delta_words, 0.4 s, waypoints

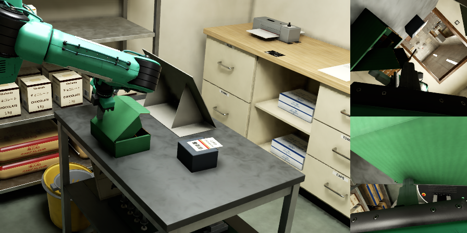R -251 818 1741, -18 94 29, 51 34 -79, 0. L -207 757 1878, 64 26 -73, 55 -81 20, 0. Base. Camera 1763, 3 42 91, 100 -6 0

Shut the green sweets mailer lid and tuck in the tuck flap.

R right 2 down 3 tipaway 0 open 1 L right 64 up 14 near 35 tipaway 1 cw 21 tipleft 15 B500500501
